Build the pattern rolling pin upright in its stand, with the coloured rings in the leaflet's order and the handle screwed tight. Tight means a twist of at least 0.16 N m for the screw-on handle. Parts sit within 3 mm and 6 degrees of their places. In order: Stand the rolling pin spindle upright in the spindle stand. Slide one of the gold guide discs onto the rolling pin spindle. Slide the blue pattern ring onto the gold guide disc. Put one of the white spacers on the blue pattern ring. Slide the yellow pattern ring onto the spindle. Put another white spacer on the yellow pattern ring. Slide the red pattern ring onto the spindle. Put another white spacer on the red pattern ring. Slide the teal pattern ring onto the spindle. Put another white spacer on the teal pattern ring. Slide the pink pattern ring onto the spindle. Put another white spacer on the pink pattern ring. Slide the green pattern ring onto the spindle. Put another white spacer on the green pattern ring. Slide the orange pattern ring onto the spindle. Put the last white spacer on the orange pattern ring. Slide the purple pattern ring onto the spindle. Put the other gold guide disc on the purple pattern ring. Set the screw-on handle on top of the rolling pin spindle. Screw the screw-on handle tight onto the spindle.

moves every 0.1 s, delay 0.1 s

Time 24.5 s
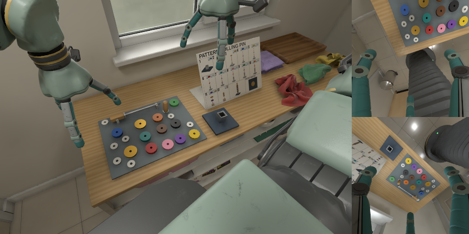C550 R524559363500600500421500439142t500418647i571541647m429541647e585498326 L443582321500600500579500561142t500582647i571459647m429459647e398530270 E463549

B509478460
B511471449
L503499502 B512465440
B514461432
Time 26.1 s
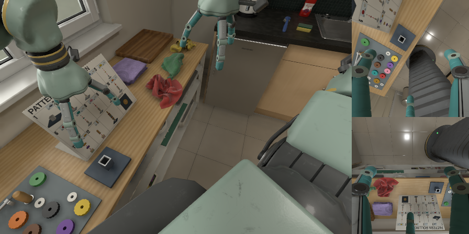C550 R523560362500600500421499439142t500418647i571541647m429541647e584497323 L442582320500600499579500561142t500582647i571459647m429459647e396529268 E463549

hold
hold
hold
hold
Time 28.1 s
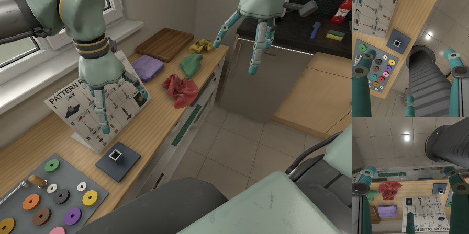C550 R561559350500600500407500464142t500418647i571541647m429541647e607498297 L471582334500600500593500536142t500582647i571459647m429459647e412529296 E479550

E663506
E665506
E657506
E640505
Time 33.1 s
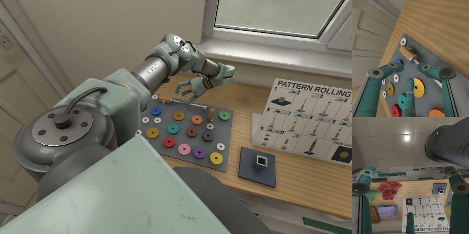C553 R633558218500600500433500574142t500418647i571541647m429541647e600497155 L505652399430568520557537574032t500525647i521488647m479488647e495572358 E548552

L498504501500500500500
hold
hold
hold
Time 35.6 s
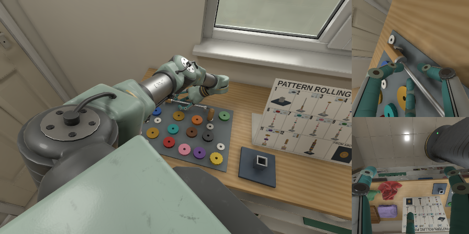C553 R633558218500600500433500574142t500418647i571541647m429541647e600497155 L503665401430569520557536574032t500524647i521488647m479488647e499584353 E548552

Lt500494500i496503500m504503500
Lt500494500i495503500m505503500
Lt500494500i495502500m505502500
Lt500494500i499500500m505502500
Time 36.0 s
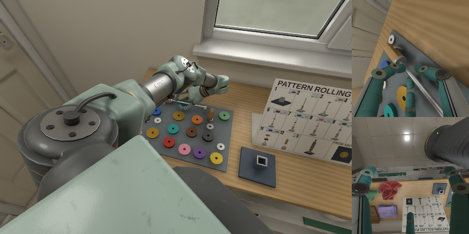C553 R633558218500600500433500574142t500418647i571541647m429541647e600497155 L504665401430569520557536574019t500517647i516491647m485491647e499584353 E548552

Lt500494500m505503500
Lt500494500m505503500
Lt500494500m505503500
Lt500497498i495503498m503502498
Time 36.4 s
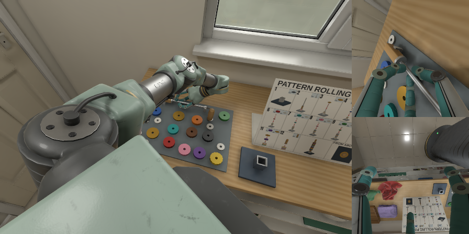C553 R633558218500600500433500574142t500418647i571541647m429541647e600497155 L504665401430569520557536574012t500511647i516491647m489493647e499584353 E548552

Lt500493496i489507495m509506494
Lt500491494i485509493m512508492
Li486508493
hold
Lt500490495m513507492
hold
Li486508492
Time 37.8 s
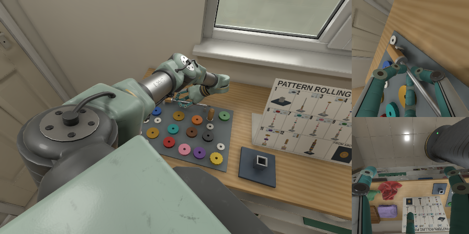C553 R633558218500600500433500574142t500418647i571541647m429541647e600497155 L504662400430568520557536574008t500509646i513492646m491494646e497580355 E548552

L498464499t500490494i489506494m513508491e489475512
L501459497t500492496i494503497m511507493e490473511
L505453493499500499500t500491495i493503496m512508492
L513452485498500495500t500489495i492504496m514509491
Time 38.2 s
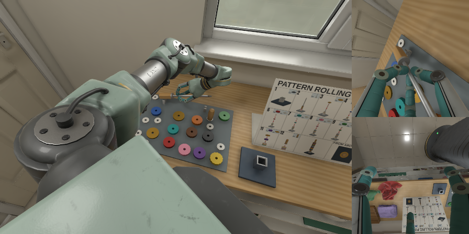C553 R633558218500600500433500574142t500418647i571541647m429541647e600497154 L504651400430569521557536574006t500509646i511494645m491494646e492570360 E548552

L522455473496500489500t500488494i490505495m515510490
L531461463495500483500t500487493i489505494m516511489
L538466456494500480500
L540469453493500479500t500488493
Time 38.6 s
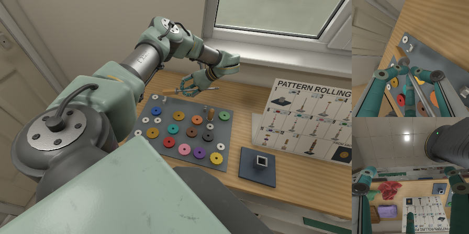C553 R633558218500600500433500574142t500418647i571541647m429541647e600497154 L510638393438576519561532572006t500509646i511494645m491494646e487560362 E548552

L542471452493500479500
L542473452493500479500
L543474452493500479500
L543477451493500479500
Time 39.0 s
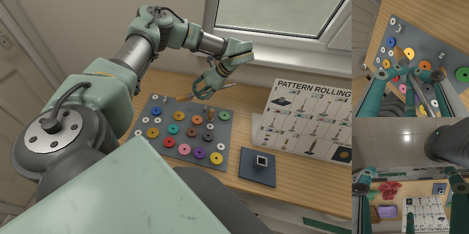C553 R633558218500600500433500574142t500418647i571541647m429541647e600497155 L527628376461591512569520570006t500509646i511493645m490494646e482554364 E548552

L543479451493500479500
L543482450493500479500
L544484450493501479500i490505495m516512488
L544487449493501479500e508520497
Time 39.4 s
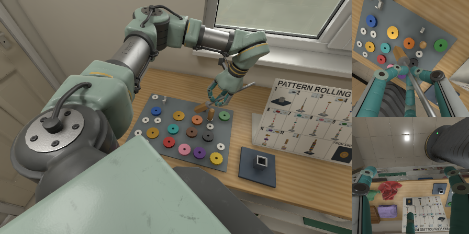C553 R633558218500600500433500574142t500418647i571541647m429541647e600497155 L542622360484599505572508568006t500509646i511493645m490494646e482557364 E548552

L544489449493501479500e513525495
L545491449492500478500e513528494
L545494449492500478500
L545496449492500478500
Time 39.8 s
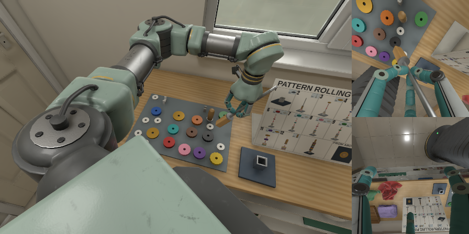C553 R633559218500600500433500574142t500418647i571541647m429541647e600497155 L558619343508600497574496568006t500509646i511493645m490494646e486565362 E548552

L544499449493501479500
L541501453493501479500
L536504458493501479500
L529508466494500482500
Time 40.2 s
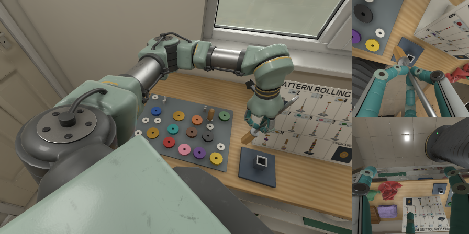C553 R633559218500600500433500574142t500418647i571541647m429541647e600497155 L574619327531594490572484568006t500509646i511493645m490494646e491576359 E548552

L523512473496500488500t499488493i491505496m516513488
L516515480498500493500
L510516487t499487493
L505514493t499487493
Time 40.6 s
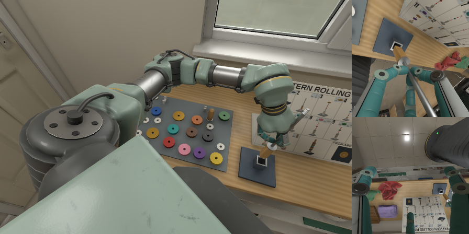C553 R633559218500600500433500574142t500418647i571541647m429541647e600497155 L582624318544589485569477569006t500509646i511494645m490495646e494584355 E548552

Lt499487493
Lt499487493
L498499500t499487493i492504496
Lt499487493
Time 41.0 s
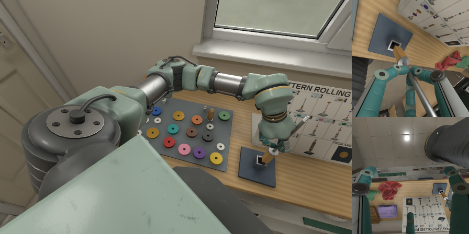C553 R633559218500600500433500574142t500418647i571541647m429541647e600497155 L583627317545588485569477569006t500509646i511493645m490495646e494585355 E548552

Lt499487492
Lt499487492
L497500501500501500500t498487492m517513487
L497502502500502501500t498487493m516513488
L496504502500503501500t498487493
L496505502t498487493i493504497
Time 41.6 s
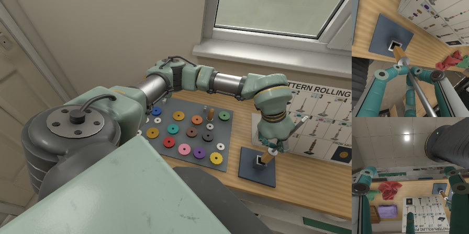C553 R633559218500600500433500574142t500418647i571541647m429541647e600497155 L583628317544589485570477567006t500509646i511493645m490495646e494586355 E548552

L497506501t498487492m517513487
L498506500t498487493
L498506500t498487493
L498506500t498487493
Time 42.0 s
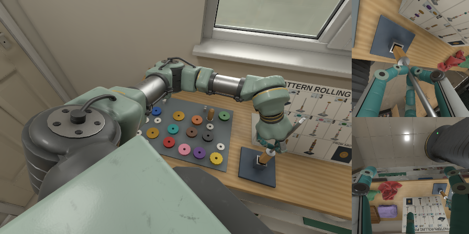C553 R633559218500600500433500574142t500418647i571541647m429541647e600497155 L583630317543589484571477567006t500509646i511493645m490495646e493587354 E548552

L498506500t498487492i493504497
L499506500t498487492
L499506500t498487492
L498506500t498487493i494504497
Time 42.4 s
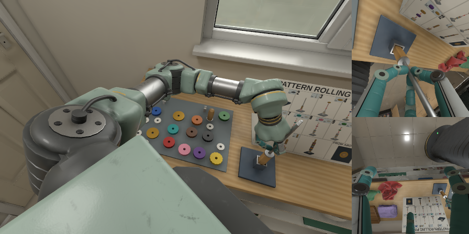C553 R633559218500600500433500574142t500418647i571541647m429541647e600497155 L583633318543589484571477567006t500509646i511493645m490495646e492588354 E548552

L498506500t498487493
L498506500t498487493m517514487
L498506500t498487492
L498505500t498487492i494503497
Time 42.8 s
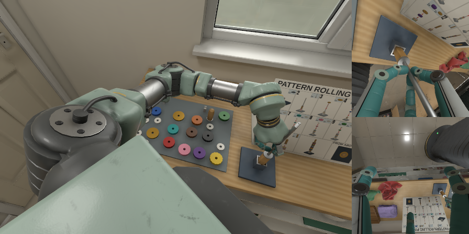C553 R633559218500600500433500574142t500418647i571541647m429541647e600497155 L583635318543589484571477567006t500509646i511494645m490495646e492590353 E548552

L498505500t498487493
L499505500t498487493
L499506500t498487493
L498506500t498486492
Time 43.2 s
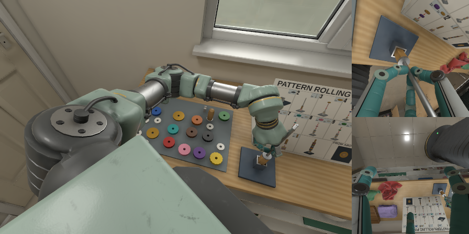C553 R633559218500600500433500574142t500418647i571541647m429541647e600497155 L583638318543589484571477567006t500509646i511494645m490495646e492591353 E548552

L498506499t498486492
L498506499t498487492m517513486
L498506500t498487493
L499506500t498487493
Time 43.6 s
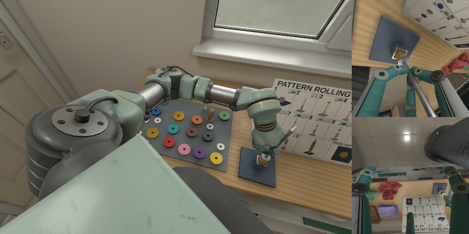C553 R633559218500600500433500574142t500418647i571541647m429541647e600497155 L583640317543589484571477567006t500509646i512494645m490496646e491593352 E548552

L499505500t498487493m517512488
L498505500t498487493i494503498
L498503500t498487492m517512487
Lt498487493m517513487
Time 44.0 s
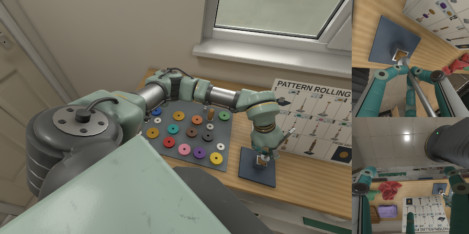C553 R633559218500600500433500574142t500418647i571541647m429541647e600497155 L583642318543589484571477567006t500509646i512493645m490496646e491594352 E548552

L499498500t498487493
Lt498488493m517512487
Lt498487493
Lt498487492i494504497
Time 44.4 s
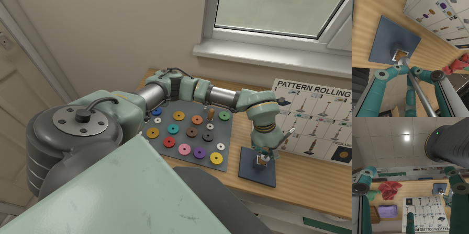C553 R634559218500600500433500574142t500418647i571541647m429541647e600497155 L583642318543589484571477567006t500509646i512493646m490496646e491593352 E548552

Lt498487493
L498499500t498487493m518512487
Lt498488493m516512488
Lt498499499i503498502m508506495
Lt499521506i522487507m483491506
Lt500554506i545474506m461477507
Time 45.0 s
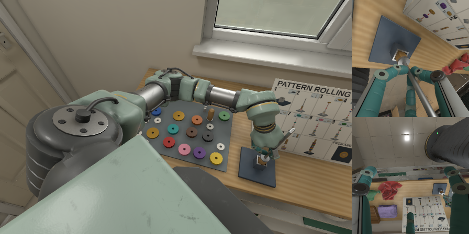C553 R633559218500600500433500574142t500418647i571541647m429541647e600497155 L583642317543589484571477567008t500510646i513493646m490496646e491593352 E548552

Lt500561502i550471500m441464501
Lt500545497i534480497
Lt500525494i522487494m472482493
Lt500513496
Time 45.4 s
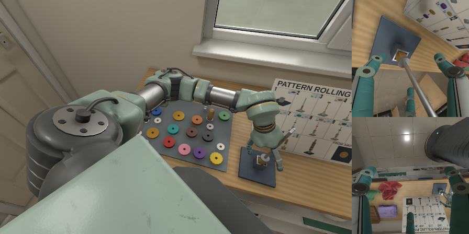C553 R633559218500600500433500574142t500418647i571541647m429541647e600497155 L583642318543589484571477567130t500572650i562464650m436463650e491593352 E548552

Li507496497
Lt500504499m498499499
Lt500503499
L498499501t500493500i496502500m504503500
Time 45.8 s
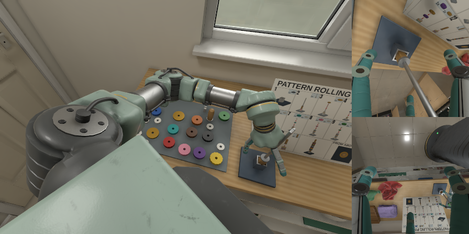C553 R633559218500600500433500574142t500418647i571541647m429541647e600497155 L583642318543589484571477567142t500582647i571459647m429459647e491593352 E548552

L494498504t500487500i490506500m510506500
L487497509t500488500i490506500
L476495517t500491499i491505499m509505499
L466493525t500494499i491505499m509505499
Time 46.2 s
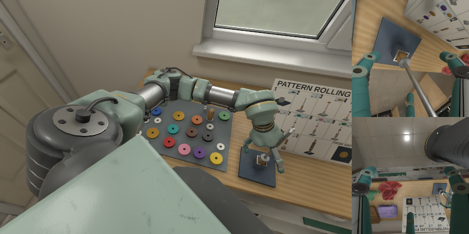C553 R633559218500600500433500574142t500418647i571541647m429541647e600497155 L581642319543589484571477567125t500570647i561465647m439465647e488593353 E548552

L456493532t500495500i490505500m509505500
L449495536501500502500t500495500i489506500m510506500
L444500535502500505500t500493500i489506500m511506500
L442505533503500507500t500492500i490506500m510506500
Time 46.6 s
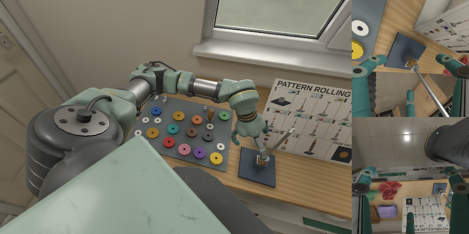C553 R633559218500600500433500574142t500418647i571541647m429541647e601497155 L567640329543589485571477567103t500563647i549471647m450471647e472589358 E548552

L441509531503500509500t500492500i490506499m510506500
L441511530503500510500t500492500i490506495m510506495
L443512531504500511500t500492500i490506491m510506492
L444513533504500511500t500491500i494503494m505503495
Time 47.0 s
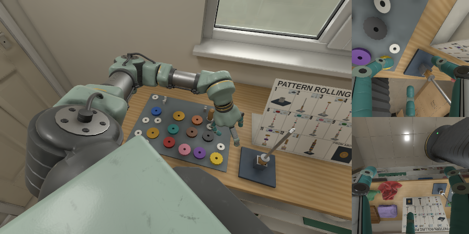C553 R634559218500600500433500574142t500418647i571541647m429541647e601497155 L548643340534593488573482566076t500553647i536479644m463479644e457584359 E548552

L446513536504500511500t500489496i497502496m504502495
L447513539504500511500t500488493
L449513540504500511500t500496498i497502498m504502497
L450513543504500510500t500496502i493504497m507504497
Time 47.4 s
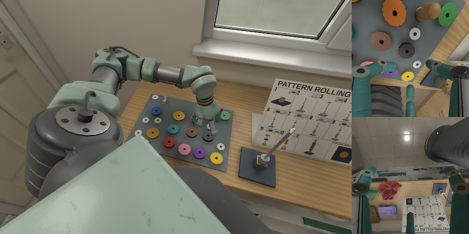C553 R634559218500600500433500574142t500418647i571541647m429541647e601497155 L532648350523597492575488565060t500541643i531482638m468482638e448580359 E548552

L453513545504500510500t500497496i501500500m499500500
L455513547504500510500t500495497i498501500m502501500
L458514548504500511500t500499495i504498501m496498501
L462516546504500511500
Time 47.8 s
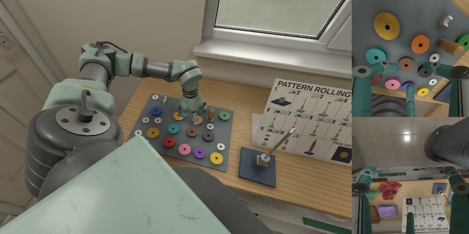C553 R634559218500600500433500574142t500418647i571541647m429541647e601497155 L514653367510599496576494565052t500536640i529483637m471483637e440575359 E548552

L468520540503500509500
L475523531503500506500
L484523519
L491519509
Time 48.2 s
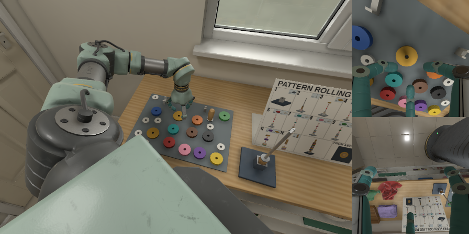C553 R634559218500600500433500574142t500418647i571541647m429541647e601497155 L503660380501600499576500565056t500536638i531482637m469482637e440577358 E548552

L497511503
hold
hold
hold
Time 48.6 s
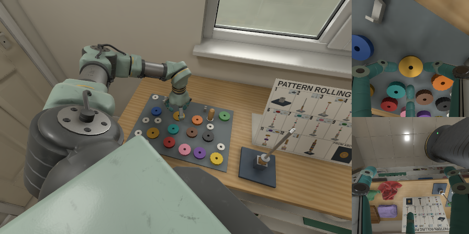C553 R634559218500600500433500574142t500418647i571541647m429541647e601497155 L502664382500600500576500565057t500536638i531482637m469482637e441578358 E548552

hold
L499499499
L500499499
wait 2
L500505499
L501511498
L500516498499500501500
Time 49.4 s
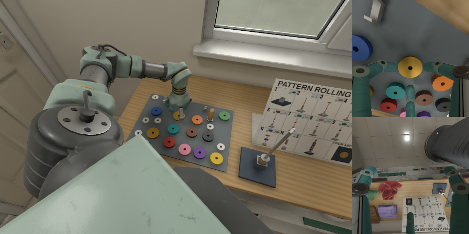C553 R634559218500600500433500574142t500418647i571541647m429541647e601497155 L502666382500600500576500565057t500536638i531482637m469482637e442579358 E548552

L500515499t500498498i499501498m501501498
L499511499t500496498i496502499m504502499
L500506499t500498498i497501496m503502496
L499502499t500498498i499500500m501500500
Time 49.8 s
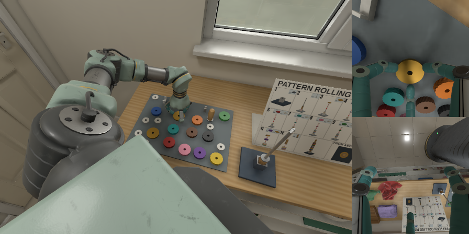C553 R634559218500600500433500574142t500418647i571541647m429541647e601497155 L502670381499600499576501565052t500534636i529483636m471483636e443581358 E548552

L500501499t500498500i496503499m504502499
L499501499t500494499i491505498m509505498
Lt500498501i496503499m504502499
Lt500497498i495503497m505503497
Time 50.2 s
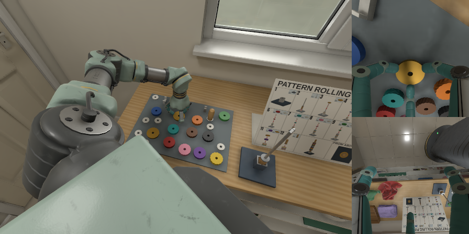C553 R634559218500600500433500574142t500418647i571541647m429541647e601497155 L503671382500600500576501565050t500533636i529483636m472484636e444581358 E548552

Li494504497
L499501499500500500500t500496498i493504496m506504496
hold
Lt500495499i492505497m508504497
Lt500494498i491505496m509505496
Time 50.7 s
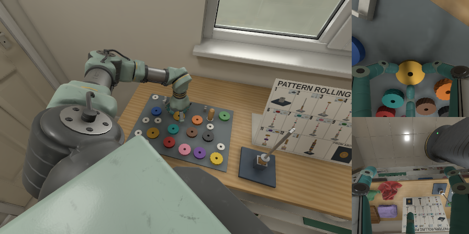C553 R634559218500600500433500574142t500418647i571541647m429541647e601497155 L502671382500600500576500565050t500533635i529483635m471484635e443582358 E548552

L499497499
L499491499t500492497i489506495m511506495
L502480498
L506468495t500491497i488507495m513506495
L514459487i487508494m513507494
